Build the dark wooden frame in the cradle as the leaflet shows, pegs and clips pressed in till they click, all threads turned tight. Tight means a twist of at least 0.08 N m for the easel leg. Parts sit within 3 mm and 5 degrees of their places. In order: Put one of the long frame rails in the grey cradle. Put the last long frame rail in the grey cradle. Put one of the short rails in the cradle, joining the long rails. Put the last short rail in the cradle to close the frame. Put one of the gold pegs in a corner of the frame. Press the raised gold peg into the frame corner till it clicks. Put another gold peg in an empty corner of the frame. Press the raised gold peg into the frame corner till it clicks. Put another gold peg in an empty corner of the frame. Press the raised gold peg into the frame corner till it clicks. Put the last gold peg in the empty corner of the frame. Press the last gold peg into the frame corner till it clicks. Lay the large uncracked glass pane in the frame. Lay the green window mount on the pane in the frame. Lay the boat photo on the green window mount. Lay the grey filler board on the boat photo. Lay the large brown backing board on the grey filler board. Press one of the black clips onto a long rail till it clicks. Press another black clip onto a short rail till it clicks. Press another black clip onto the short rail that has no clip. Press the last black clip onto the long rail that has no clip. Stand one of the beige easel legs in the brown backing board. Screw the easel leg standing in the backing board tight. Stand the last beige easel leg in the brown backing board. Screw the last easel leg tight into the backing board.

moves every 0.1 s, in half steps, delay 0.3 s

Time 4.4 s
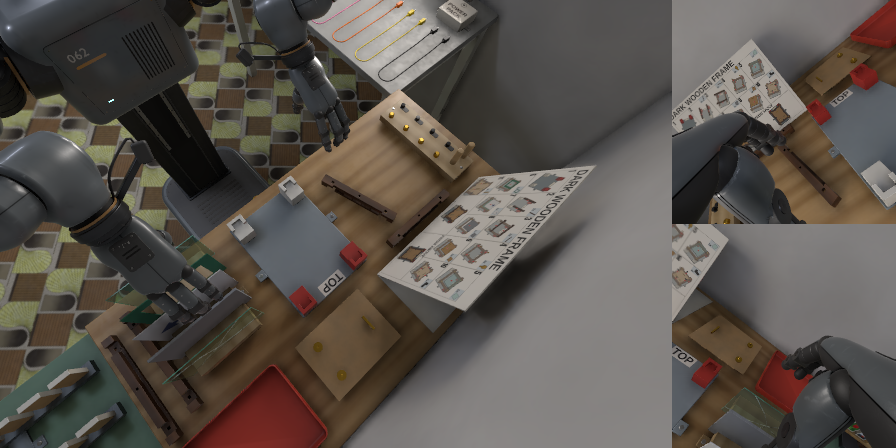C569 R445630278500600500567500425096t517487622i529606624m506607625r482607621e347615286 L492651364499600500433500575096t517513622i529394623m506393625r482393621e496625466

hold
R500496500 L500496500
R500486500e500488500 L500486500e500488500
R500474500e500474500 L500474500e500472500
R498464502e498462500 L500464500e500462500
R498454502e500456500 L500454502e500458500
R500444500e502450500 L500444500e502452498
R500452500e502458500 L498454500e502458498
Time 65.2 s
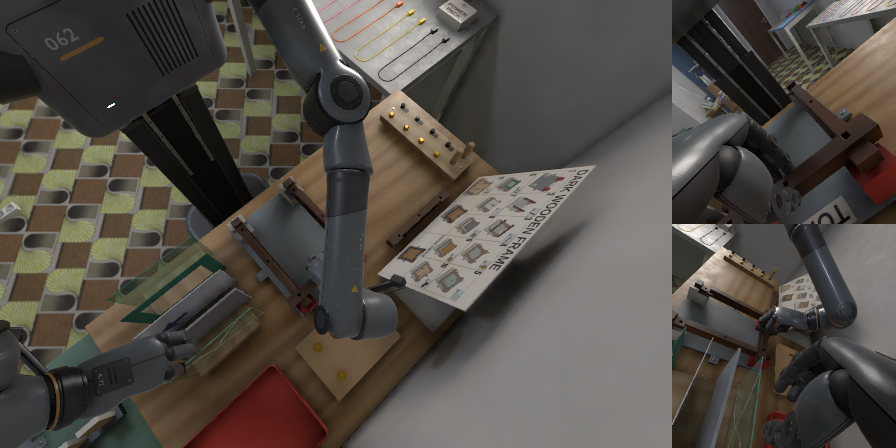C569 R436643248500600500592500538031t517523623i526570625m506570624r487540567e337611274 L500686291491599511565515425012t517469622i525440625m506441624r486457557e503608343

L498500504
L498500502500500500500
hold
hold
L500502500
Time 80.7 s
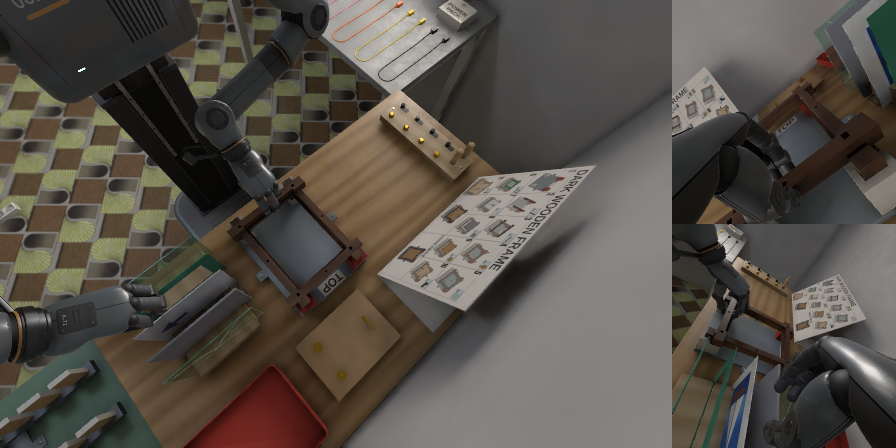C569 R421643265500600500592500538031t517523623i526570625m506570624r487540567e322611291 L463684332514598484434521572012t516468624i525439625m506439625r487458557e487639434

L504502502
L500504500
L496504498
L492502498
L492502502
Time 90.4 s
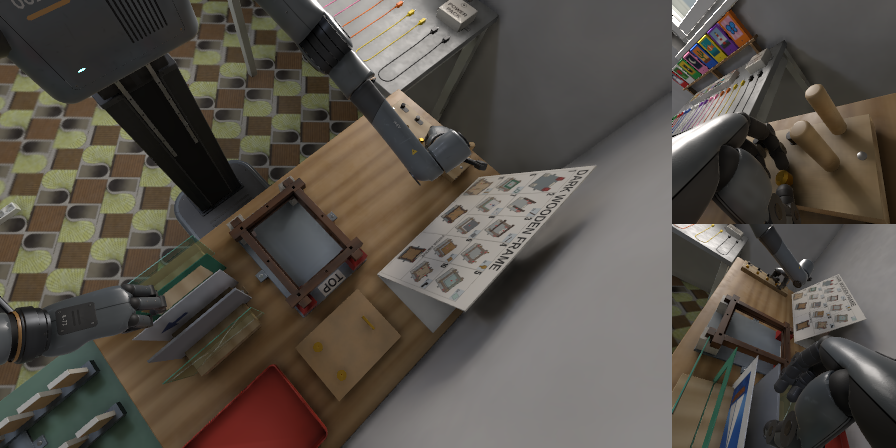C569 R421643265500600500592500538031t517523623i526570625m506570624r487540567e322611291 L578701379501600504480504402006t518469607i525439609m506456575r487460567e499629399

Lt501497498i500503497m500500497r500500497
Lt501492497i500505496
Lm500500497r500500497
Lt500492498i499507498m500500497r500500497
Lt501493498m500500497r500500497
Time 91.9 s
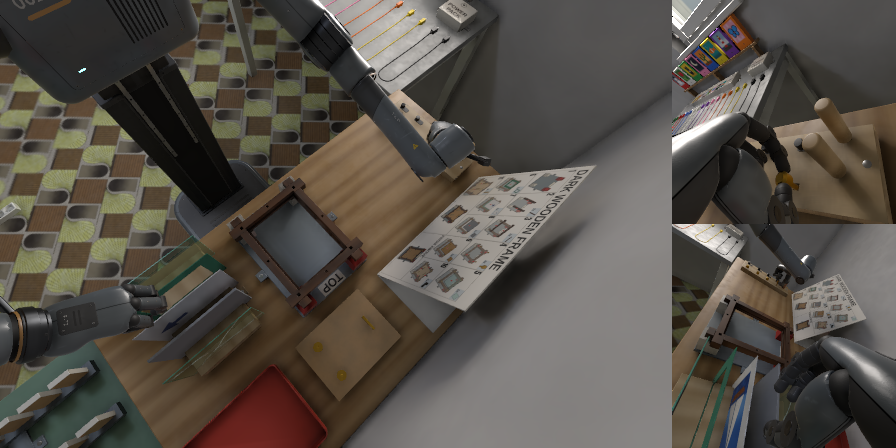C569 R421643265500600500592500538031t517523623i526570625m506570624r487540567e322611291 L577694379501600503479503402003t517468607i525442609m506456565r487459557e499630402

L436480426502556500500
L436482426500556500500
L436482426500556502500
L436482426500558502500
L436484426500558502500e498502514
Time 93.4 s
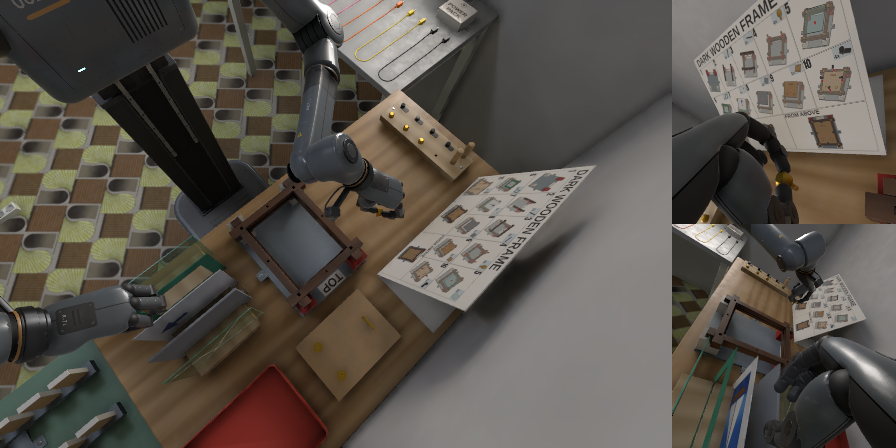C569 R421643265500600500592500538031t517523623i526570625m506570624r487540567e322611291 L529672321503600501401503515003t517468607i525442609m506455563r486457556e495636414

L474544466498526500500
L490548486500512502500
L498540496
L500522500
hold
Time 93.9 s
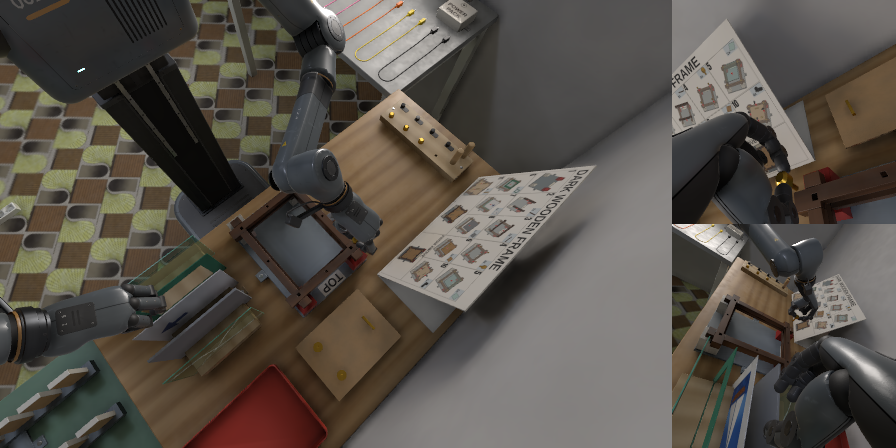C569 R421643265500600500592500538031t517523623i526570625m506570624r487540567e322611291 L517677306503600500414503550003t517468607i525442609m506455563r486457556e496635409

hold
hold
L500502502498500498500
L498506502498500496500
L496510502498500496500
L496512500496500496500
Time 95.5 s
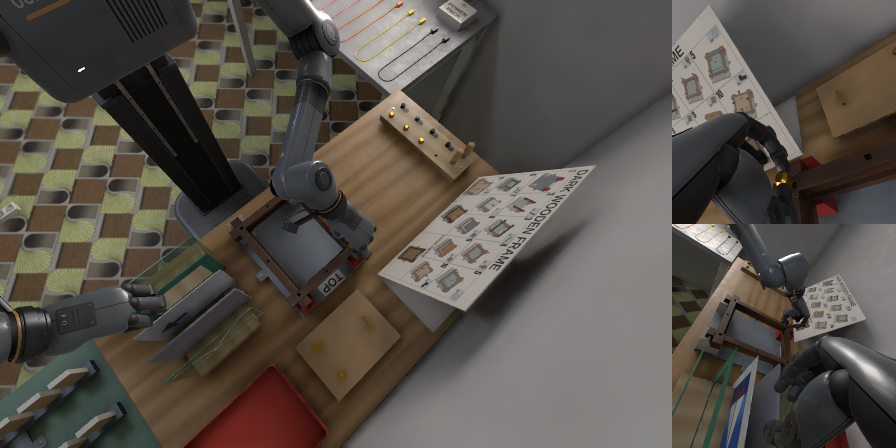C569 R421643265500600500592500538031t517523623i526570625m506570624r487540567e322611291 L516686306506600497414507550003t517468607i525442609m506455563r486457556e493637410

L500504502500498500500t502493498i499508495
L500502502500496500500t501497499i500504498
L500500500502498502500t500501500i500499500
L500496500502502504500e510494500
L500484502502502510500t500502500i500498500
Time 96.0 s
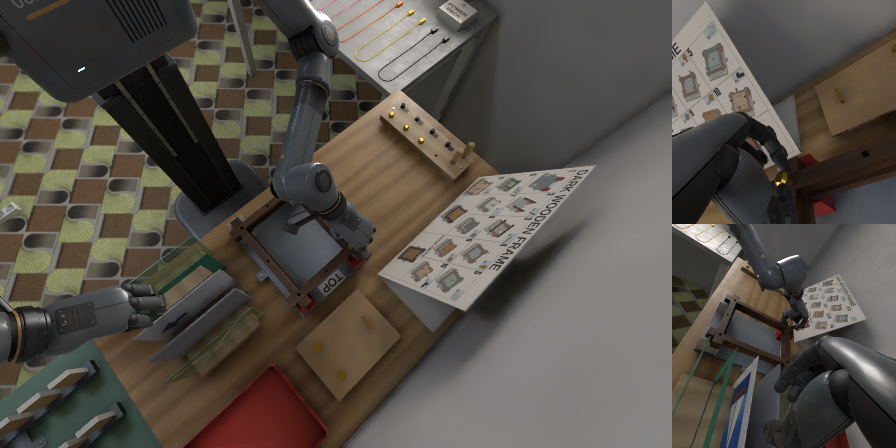C569 R421643265500600500592500538031t517523623i526570625m506570624r487540567e322611291 L516687306507600497414507550003t517468607i525442609m506455563r486457556e492638410

L500474502504502514500t500502500i500498500
L500478502t500504500i500496500m500500501r500500501
Lt500502500i500495500m500501505r500501505
Lm500502507
Lt500499501m500501508r500501505
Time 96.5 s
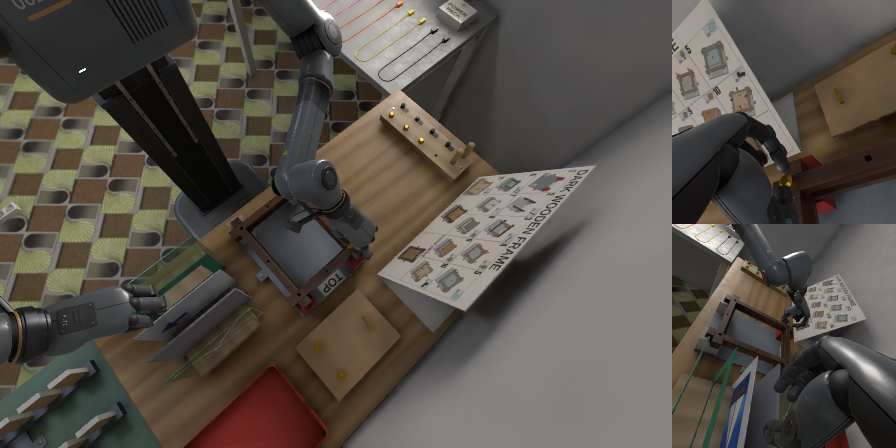C569 R421643265500600500592500538031t517523623i526570625m506570624r487540567e322611291 L516684307500600499414500550007t517471607i525440609m506455563r486457556e494636410

Lt501498501i500503500m500500508r500502507
Lt501495500i500505500
hold
Li500505500
Li500505500
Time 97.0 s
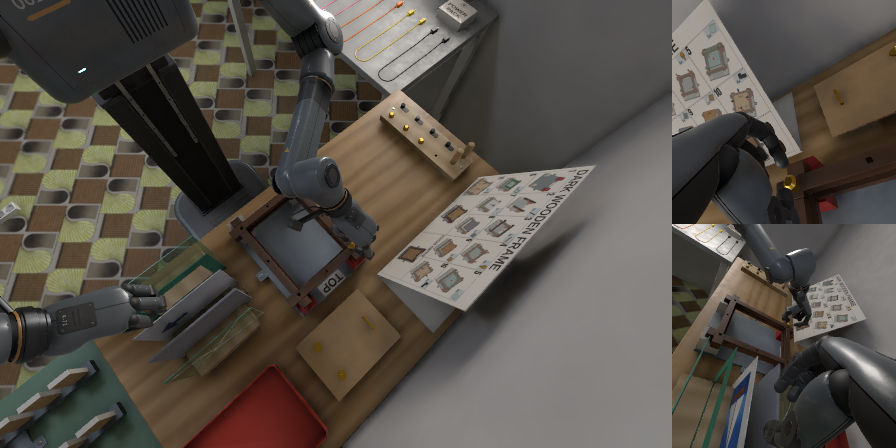C569 R421643265500600500592500538031t517523623i526570625m506570624r487540567e322611291 L516683307499600499414499551009t517472608i526436609m506457572r487459563e495636410

Lt500499500i500505500
Lt499498501i499505500
Lt499497501i499505500
Lt500496500i500504500
Lt500495500i500503500
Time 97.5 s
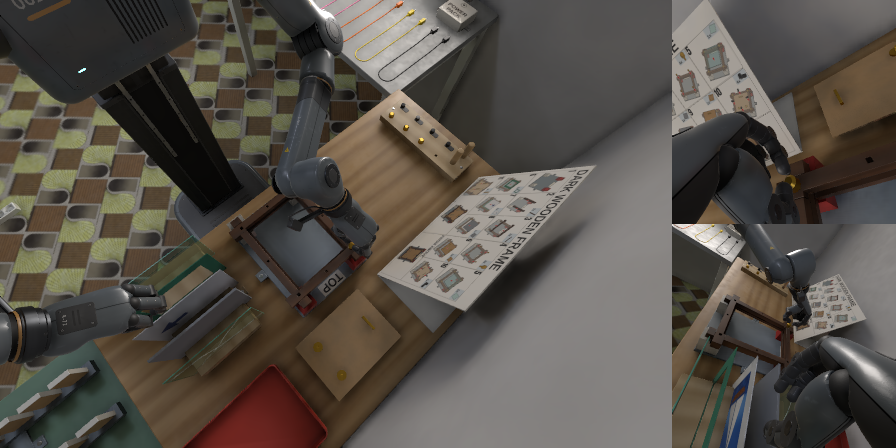C569 R421643265500600500592500538031t517523623i526570625m506570624r487540567e322611291 L516683307499600499414499551001t518468607i525444609m506456575r487460567e495636410

Lt500495500
L500506500t500495500
L500510500t500495500
L500512500t501495497i500506496m500500499r500500499
L500516502t502488493i499512491m500500497r500500497
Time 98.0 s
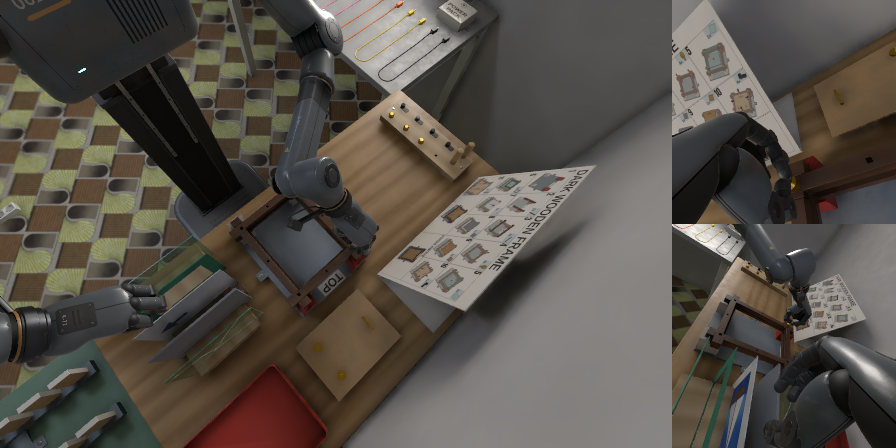C569 R421643265500600500592500538031t517523623i526570625m506570624r487540567e322611291 L516683307499600499414499551000t517462608i524449609m506456575r487460567e495636410

L502518502t504482488i499519485
L502522504502498502500t504480487i498520484m500500497r500500497
L502526504m500500497r500500497
L502526504t505482489i499517486m500500497r500500497
L502524502t506486493i499512491m500500497r500500497
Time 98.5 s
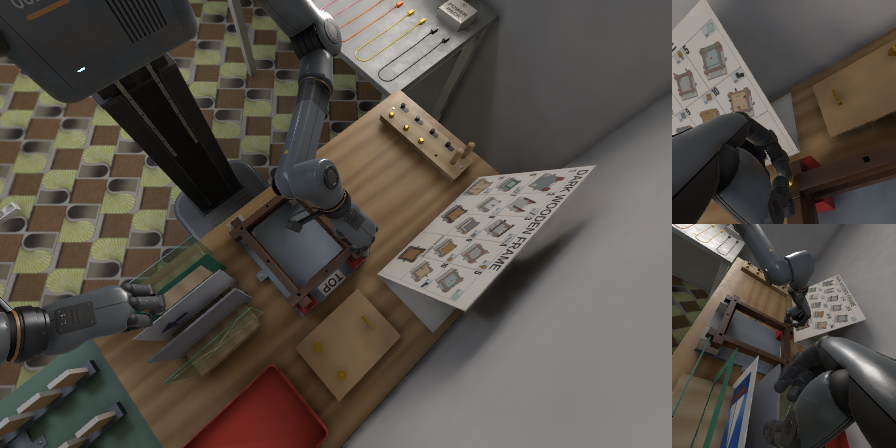C569 R421643265500600500592500538031t517523623i526570625m506570624r487540567e322611291 L515684306499600499414500551000t517460607i524449609m506456573r487460564e494636410

L502522502t504500503i500499502m500500497r500499497
L500524504t504502504i500497503r500499499
L502530504
L502534504t504503504i500497503m500500501r500500502
L502540504t504502504m500500502
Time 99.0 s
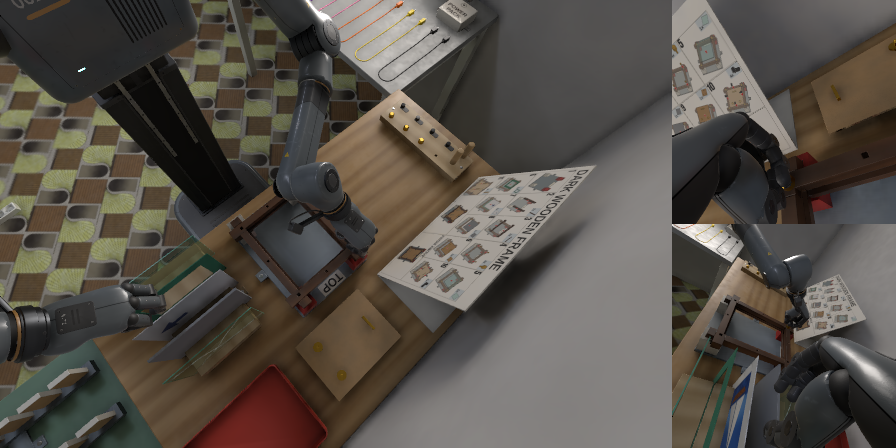C569 R421643265500600500592500538031t517523623i526570625m506570624r487540567e322611291 L516687306499600499414500550000t514451601i524458603m506456568r487460560e493637409

L502544504504500502500t504501504i500498503
L504504496500500500500t505499503i500500502
Lt505498503i500501502
L506508496t504507505i501494505m500500501r500500501
Lt504506504m500500503r500500503
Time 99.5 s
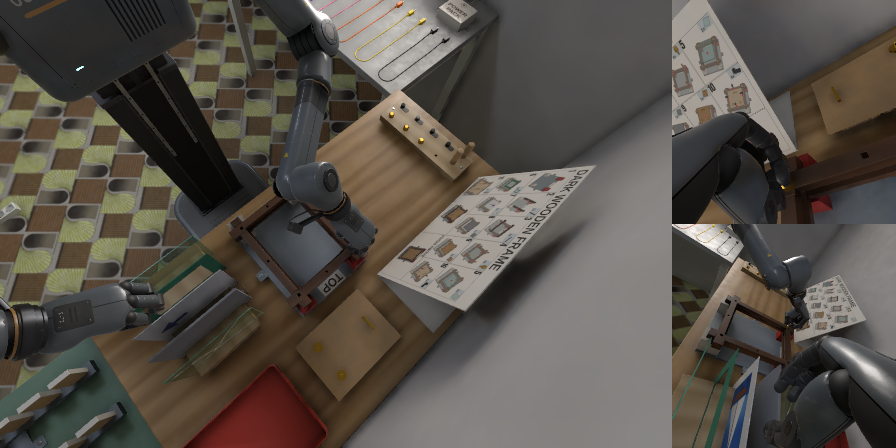C569 R420643266500600500592500538031t517523623i526570625m506570624r487540567e322611291 L516687306500600497414501550000t514452601i524457602m506456569r487459561e493637409

Lm500500504r500501504
hold
L500510502502500502500m500500503r500500502
L500508502
L500506502r500500501
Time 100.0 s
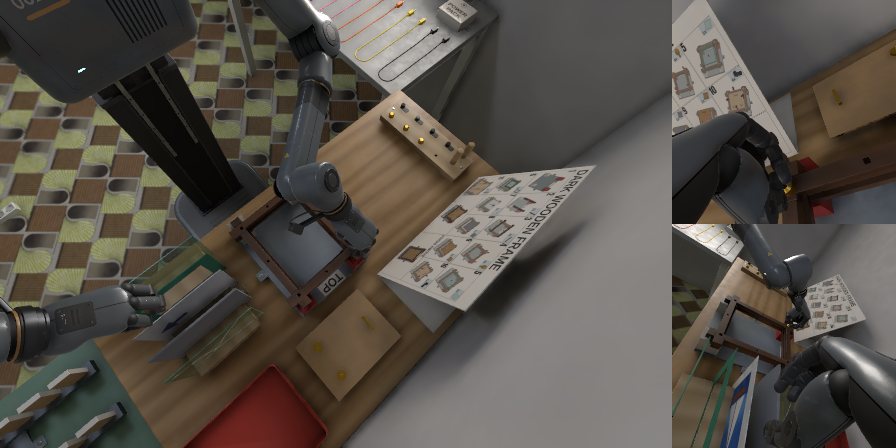C569 R421643265500600500592500538031t517523623i526570625m506570624r487540567e322611291 L516686306500600497414501550000t513454604i524455606m506456572r487459564e493637409

L500502502
L500498502
hold
Lt504504503
hold
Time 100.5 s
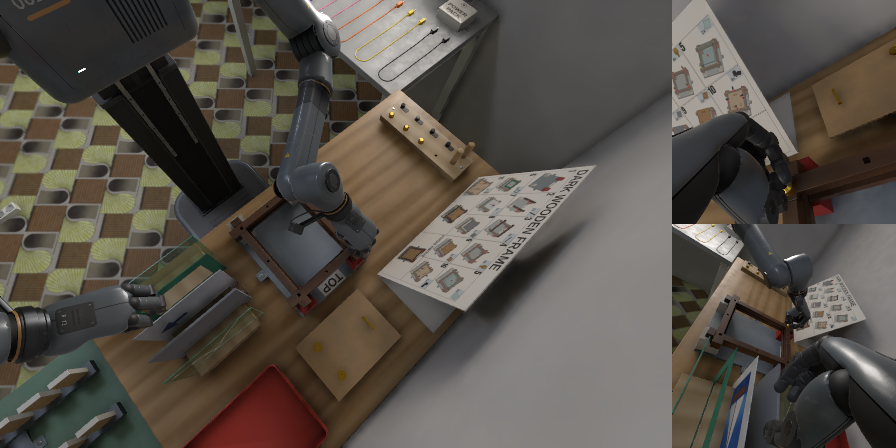C569 R421643265500600500592500538031t517523623i526570625m506570624r487540567e322611291 L516686306499600498414500550000t513454604i524455606m506457574r487460566e493637409

hold
L502500500
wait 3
Lt503505502i500495502
hold
Li501494502
Lt502506502
Li501494502
hold
hold
Lt503497498i500503498m500500499r500500499
L500492500t502496498
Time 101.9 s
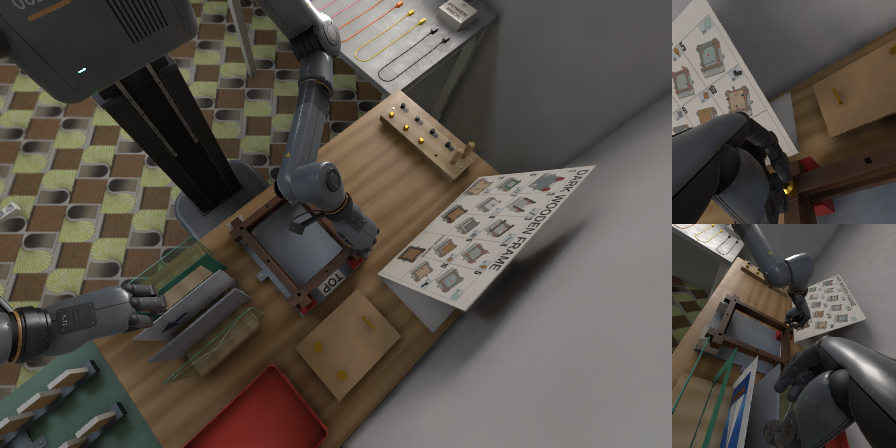C569 R421643265500600500592500538031t517523623i526570625m506570624r487540567e322611291 L516686306499600498414500550000t513455605i524452607m506456575r487460566e493637409

L500470500t501503500i500497500
L504452510500508500500t501512502i501488501m500500501r500500501
L514448530500524500500t501516502i501484501
L522462550500540500500t501513501i501488501
L528486562500550500500t501506500e538456592
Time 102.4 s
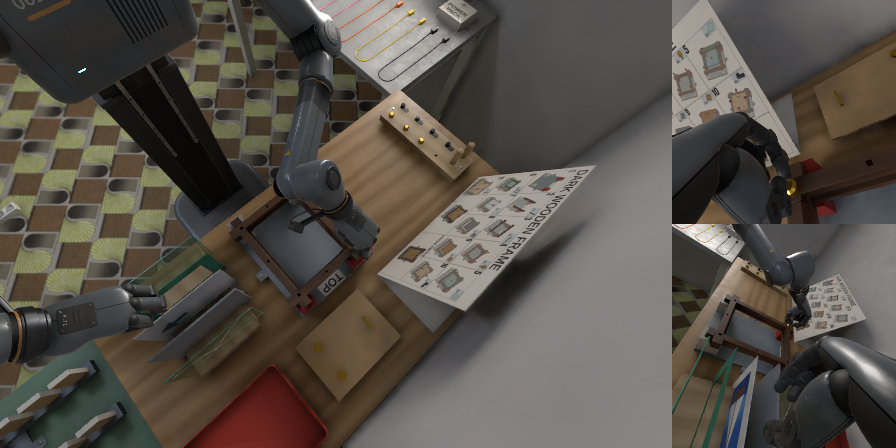C569 R421643265500600500592500538031t517523623i526570625m506570624r487540567e322611291 L516683306499600498414500550000t515459606i524448608m506456574r487460565e494637409

L532506568500554500500e534446596
L532514568498556500500e528438590
L532514568498558500500
L534514568500558500500
L532512568500556500500
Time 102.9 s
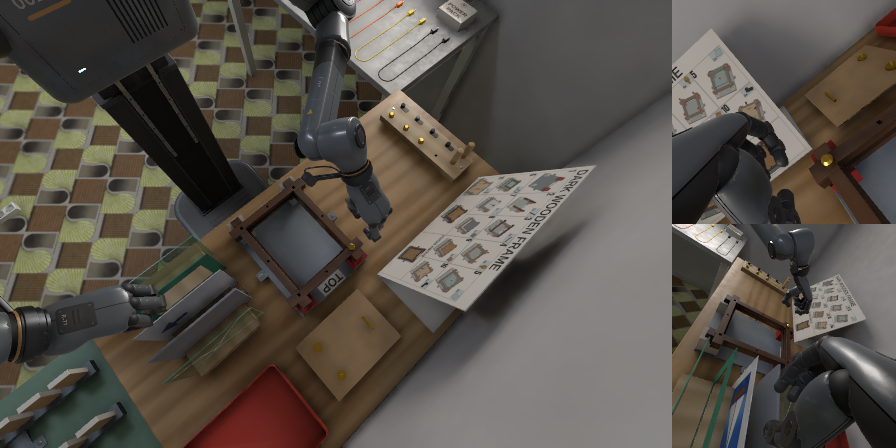C569 R421643265500600500592500538031t517523623i526570625m506570624r487540567e322611291 L522676319499600498438501578013t517474607i526433609m506456575r487460566e502627429

L534512568500556500500
L536512568500556500500
L536512568500554500500
L532512566500552500500
L530512566500556500500
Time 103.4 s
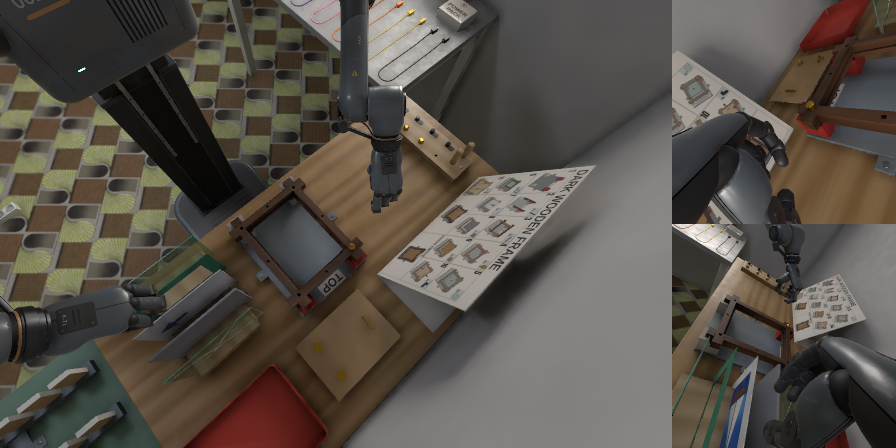C569 R421643265500600500592500538031t517523623i526570625m506570624r487540567e322611291 L530680337499600498488502599013t517474607i526433609m506456575r487460566e510605445

L528514566500558502500
L528514566500558502500
L528514566500558502500
L528514568502558502500
L528514568502558502500
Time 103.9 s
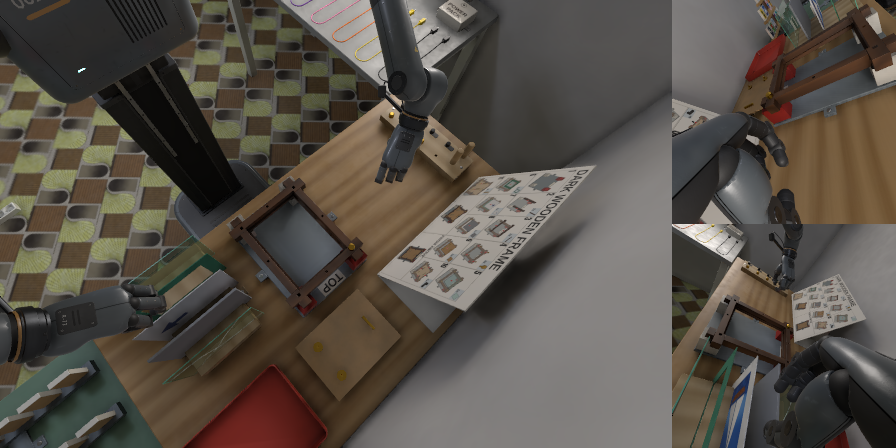C569 R421643265500600500592500538031t517523623i526570625m506570624r487540567e322611291 L538683356499600497539503592013t517474607i526433609m506456575r487460566e512597446

L528514568502558500500
L528514568502558500500
L528516568504558500500
L528516568504560500500
L528514568502558500500
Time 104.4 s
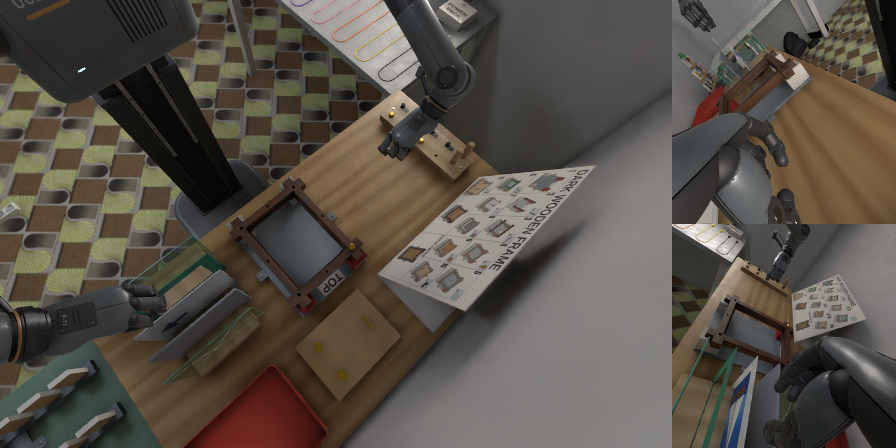C569 R421643265500600500592500538031t517523623i526570625m506570624r487540567e322611291 L546686374497600497581504558013t517474607i526433609m506456575r487460566e512602441

L528512566502556500500
L526512560504552500500
L520514550504542500500
L512518530504526500500
L506518516504514500500
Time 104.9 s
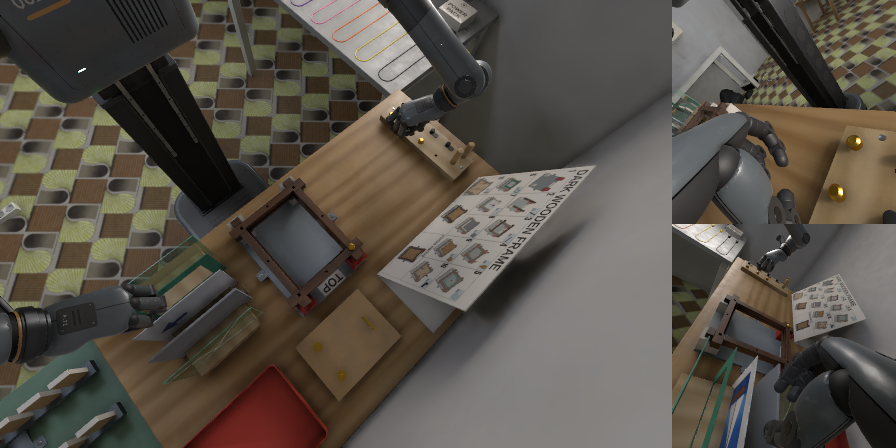C569 R421643265500600500592500538031t517523623i526570625m506570624r487540567e322611291 L554690392496600497599504509013t517474607i526433609m506456575r487460566e514605432

L502512506502506500500
hold
hold
hold
L500514498
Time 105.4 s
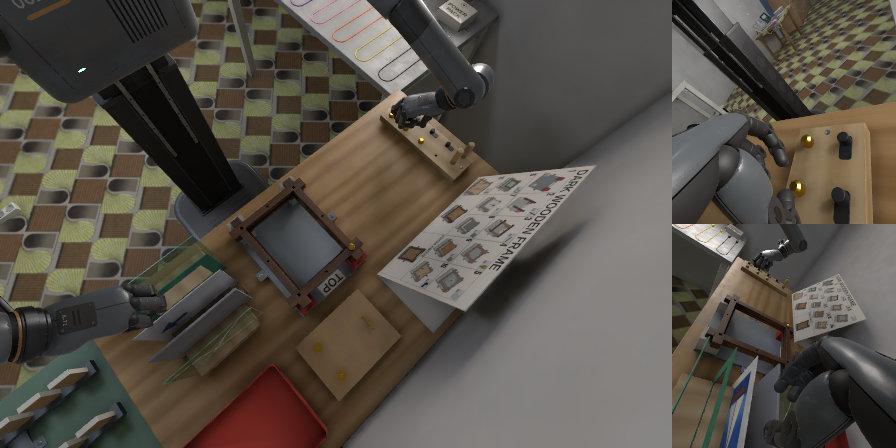C569 R421643265500600500592500538031t517523623i526570625m506570624r487540567e322611291 L557694400496600499599504487013t517474607i526433609m506456575r487460566e514608428

L500526498502502500500
L498526496
L498520498
L500516500
L500512500
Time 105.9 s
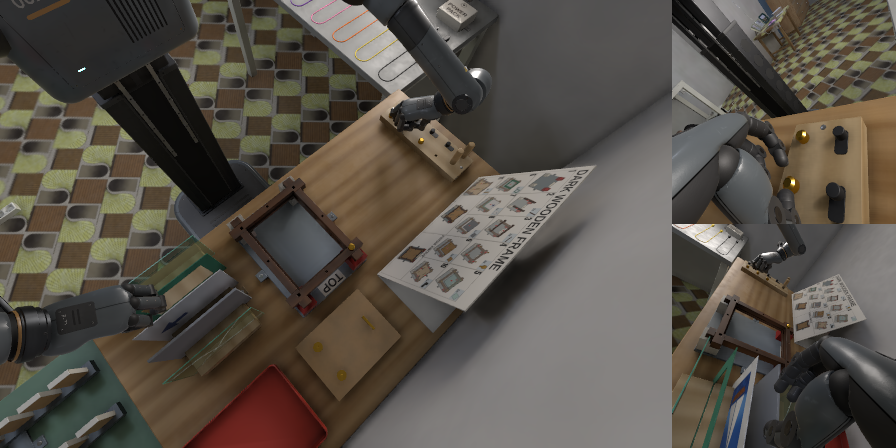C569 R421643265500600500592500538031t517523623i526570625m506570624r487540567e322611291 L557697399496600500599504486013t517474607i526433609m506456575r487460566e514609425

hold
hold
hold
Lt501498500i500503499
Lt500495500i499506499
hold
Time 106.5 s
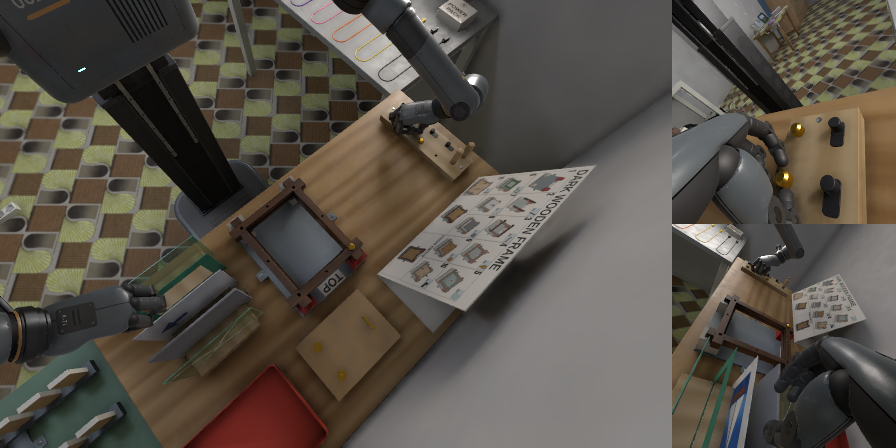C569 R421643265500600500592500538031t517523623i526570625m506570624r487540567e322611291 L557701399496600500599504486012t517474607i526433609m506456575r487460566e513612421

Li500505500
Li499504500
Lt500499500i499504500
L500502500t501502499i500501499
Lt501498498i500503498m500500498r500500498
Lt501494497i499505496m500500497r500500497
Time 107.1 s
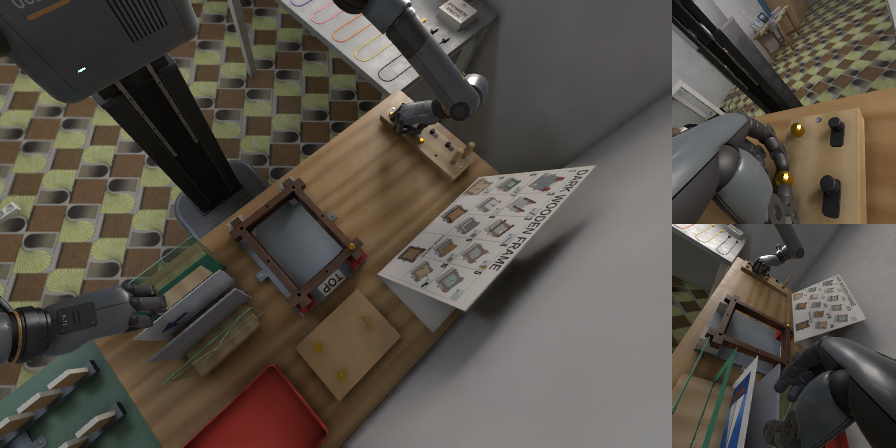C569 R421643265500600500592500538031t517523623i526570625m506570624r487540567e322611291 L557701399496600500599504486005t517469608i525440609m506456575r487460566e513612421

hold
Lt501493498i500507497m500500497r500500497
L500502500m500500497r500500497
Lt501493498m500500497
Lm500500497r500500497
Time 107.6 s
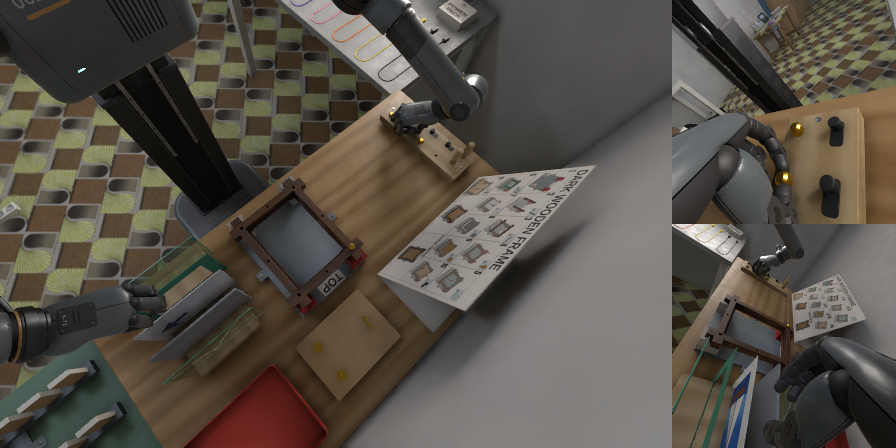C569 R421643265500600500592500538031t517523623i526570625m506570624r487540567e322611291 L557701399496600500599504486003t517469606i525442608m506456572r487460564e513612421

Lm500500497
hold
Lm500500497r500499498
hold
hold
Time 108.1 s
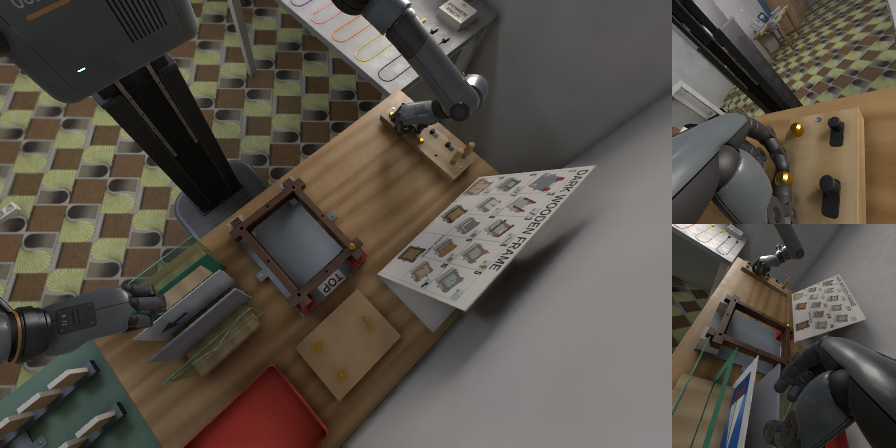C569 R421643265500600500592500538031t517523623i526570625m506570624r487540567e322611291 L557701399496600500599504486003t517468606i525442608m506456567r487460559e513612421

L500478500m500499498r500499499
L494456496500502500500
L470448480498502500500
L438450460t502493498i499509496r500499499
L418458446
L412470440
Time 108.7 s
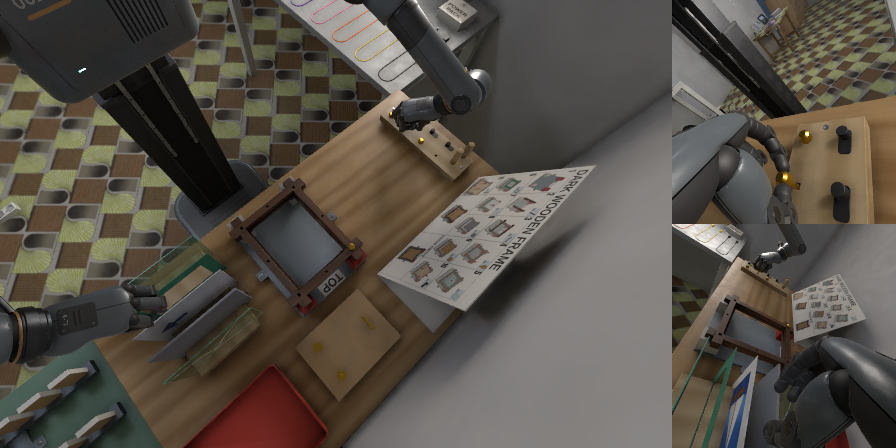C569 R421643265500600500592500538031t517523623i526570625m506570624r487540567e322611291 L556695398496600501599504485003t516468607i525442608m506455564r487458557e514609426

L412476438e498484522
L414476440
L414474440
L412474438
L412474438
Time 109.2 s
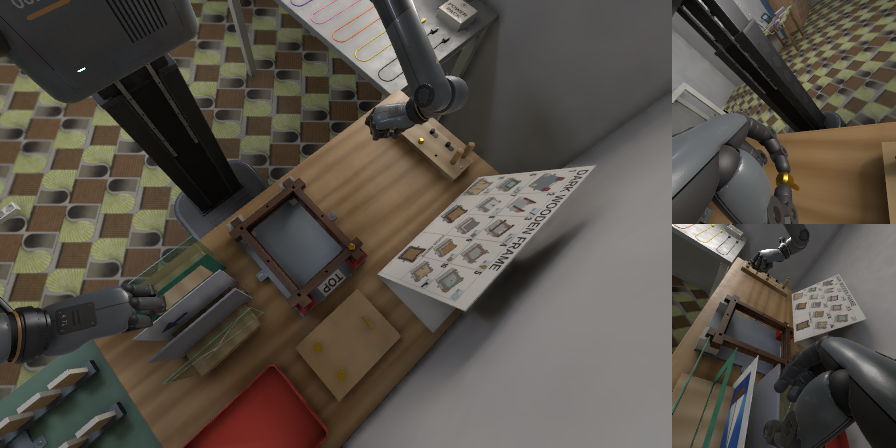C569 R421643265500600500592500538031t517523623i526570625m506570624r487540567e322611291 L534685383496600500599504485003t516469607i525442609m506455563r486457556e513603439

L412474438
L412476438
L414476440e504510476
L414474440
L412474440
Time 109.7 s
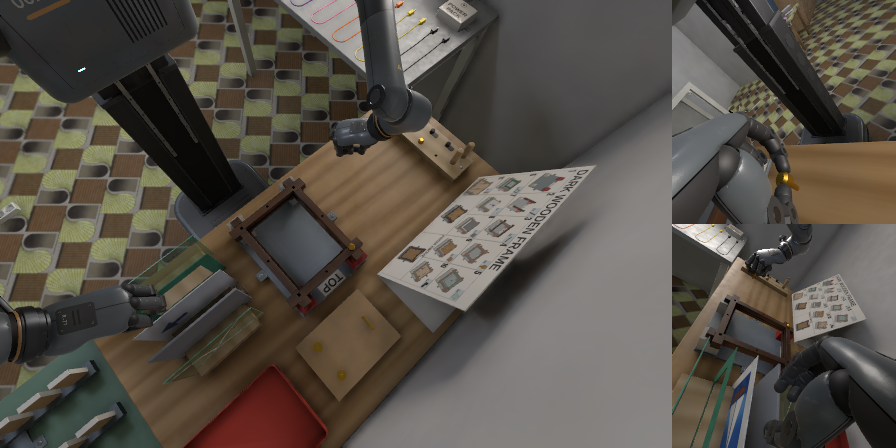C569 R421643265500600500592500538031t517523623i526570625m506570624r487540567e322611291 L510678366496600501599504485003t516469607i525442609m506455563r486457556e513604438

L412478440
L416486442
L434514456
L456542472
L480550486
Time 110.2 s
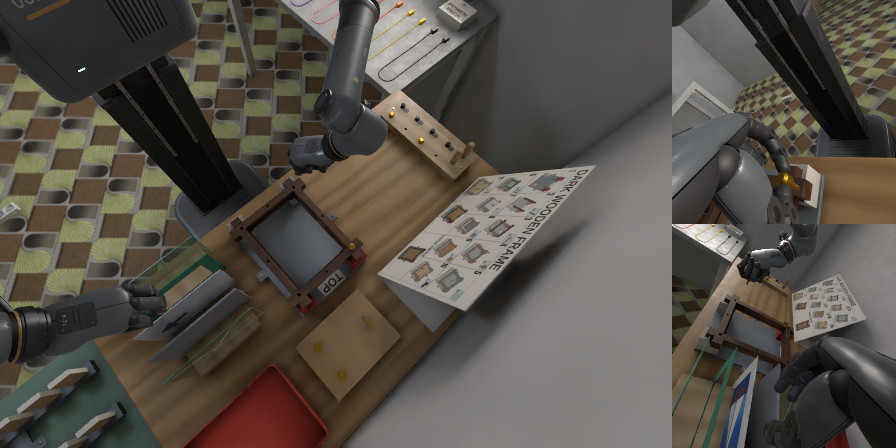C569 R421643265500600500592500538031t517523623i526570625m506570624r487540567e322611291 L486672350496600501599504485003t516469607i525442609m506455563r486457556e513609429

L496540496
L500522502
hold
hold
L500500500
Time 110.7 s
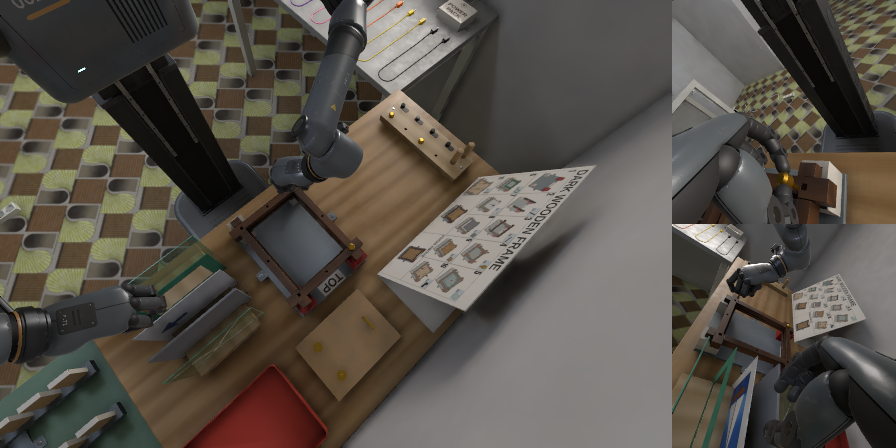C569 R421643265500600500592500538031t517523623i526570625m506570624r487540567e322611291 L478681344496600501599504485003t516469607i525442609m506455563r486457556e511617421

hold
L500504502498500504500
L498508504498500508500
L498510504498500508500
L498510504498500506500
L498510502
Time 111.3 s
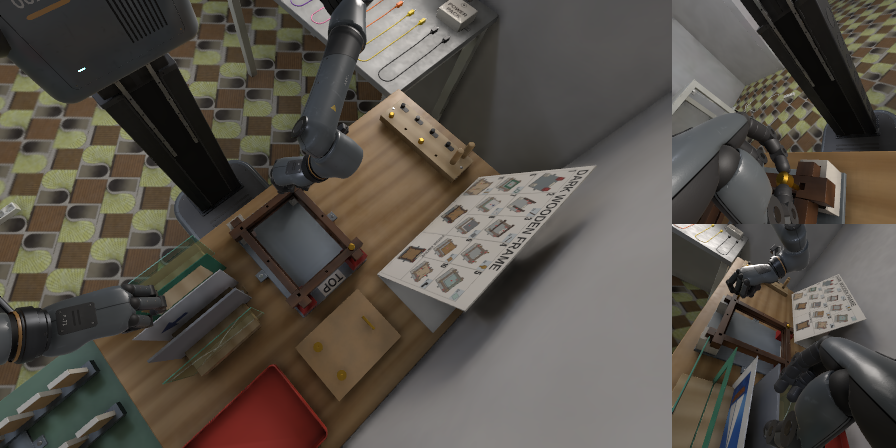C569 R421643265500600500592500538031t517523623i526570625m506570624r487540567e322611291 L478682344494600500599505485003t516469607i525442609m506455563r486457556e510617422

L500510500
L500512500
L500512500
L500514500
L500514500
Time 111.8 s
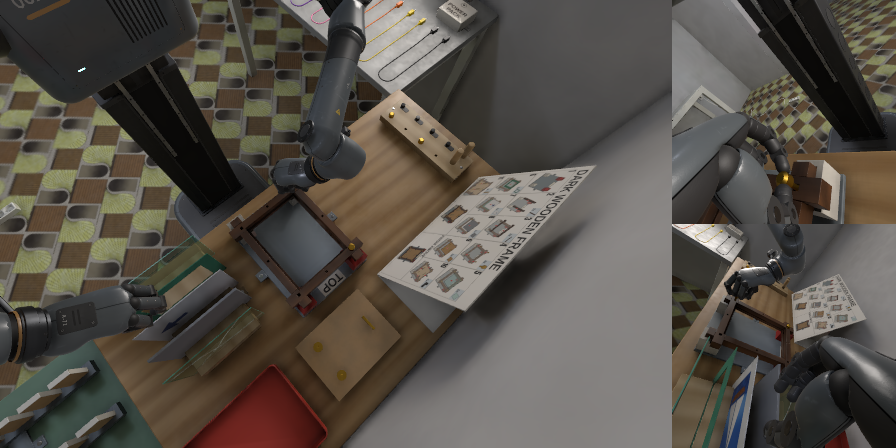C569 R421643265500600500592500538031t517523623i526570625m506570624r487540567e322611291 L478684345490599499598510485003t516469607i525442609m506455563r486457556e509619422

L500510500
L500506502
hold
hold
L500502500500498500500t501495499i499505497
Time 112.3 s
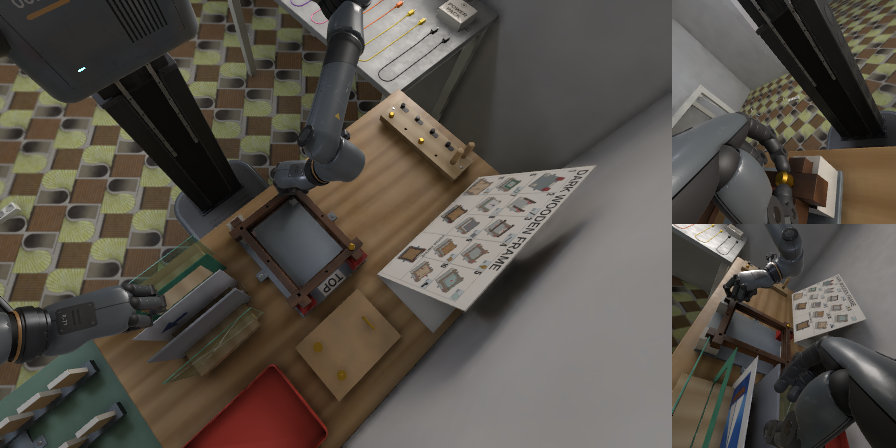C569 R421643265500600500592500538031t517523623i526570625m506570624r487540567e322611291 L477687345490599498598510485003t516469607i525442609m506455563r486457556e509619422

L500500500500496500500t500499500i500501500
L500498502500498500500t500501500i500499500
L500494502502502496500t500502500i500498500
L500484502504504490500t500502500i500498500
L500474500504502486500t500503500i500497500
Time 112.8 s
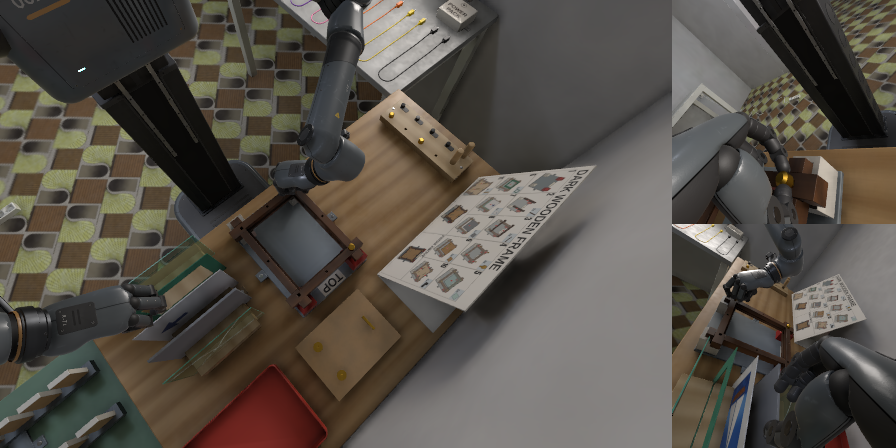C569 R421643265500600500592500538031t517523623i526570625m506570624r487540567e322611291 L477687345490600498599509486004t516469607i525442609m506455563r486457556e509619422

L500482500502500490500t501503500i501495500m500501502r500501502
Lt501501500m500500506r500501505
Lm500500506r500501505
Lm500500506r500501505
Lt501498500i500503500m500501507r500501506
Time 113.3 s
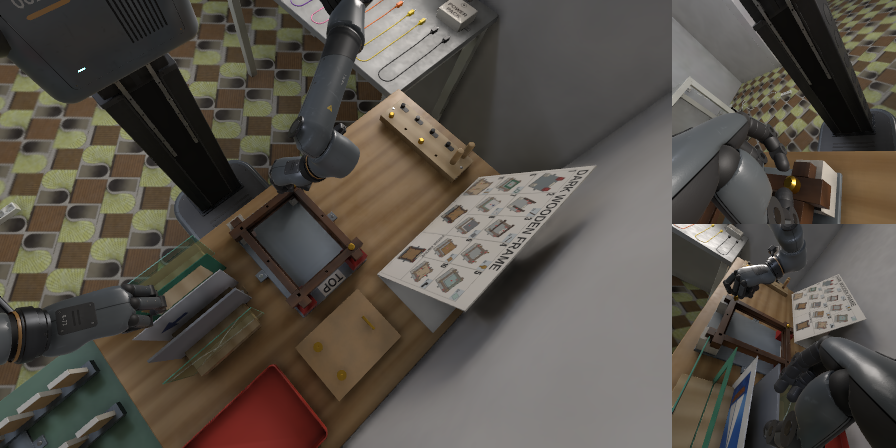C569 R421643265500600500592500538031t517523623i526570625m506570624r487540567e322611291 L478683345498600501599502485009t516473607i525438609m506455564r486457557e510617422

Lt500495500i499505500r500501505
Lm500500503
Li500505500
Li499505500
Lt500499500i499505500
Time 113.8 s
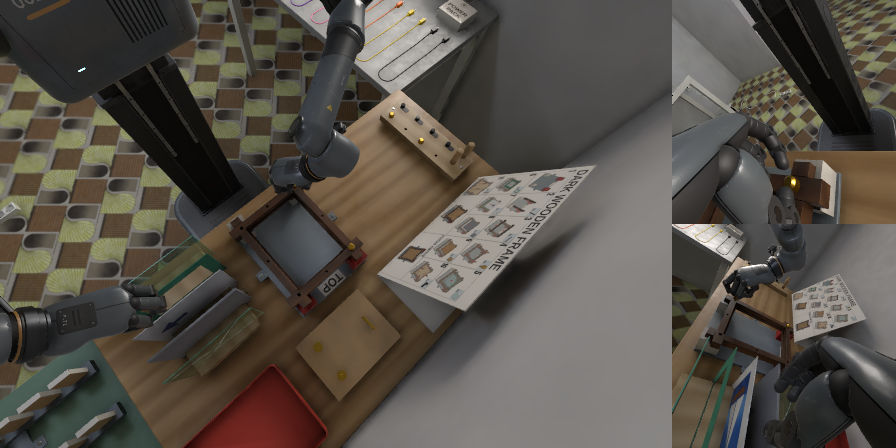C569 R421643265500600500592500538031t517523623i526570625m506570624r487540567e322611291 L478683345498600501599502485007t517471607i525438609m506457574r487459566e510617422

Lt500498501i499505500
Lt500496501i499505500
Lt500496500
Lt501495500
Lt500495500i500501500
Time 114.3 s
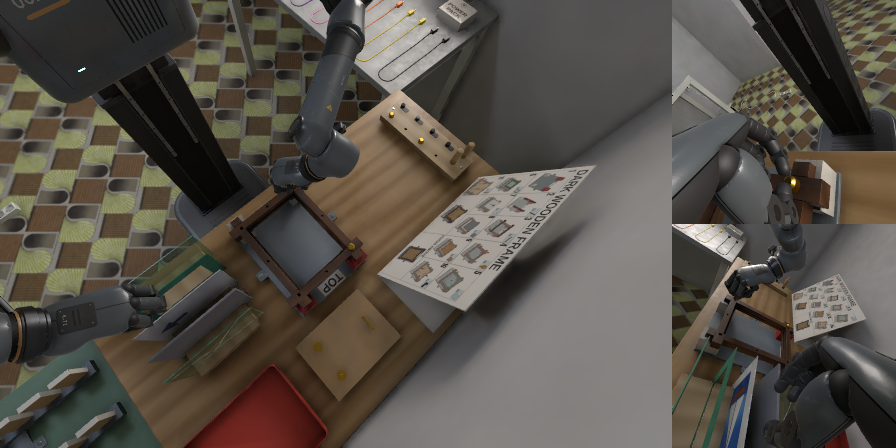C569 R421643265500600500592500538031t517523623i526570625m506570624r487540567e322611291 L478683345498600501599502485000t517467607i525446609m506456575r487460567e510617422

L500504502t500495500
L500508502t500498499
L500512500t501495496i499506496m500500499r500500499
L500514500t502488493i499513491m500500497r500500497
L500518500t504481489i499519486e502500496
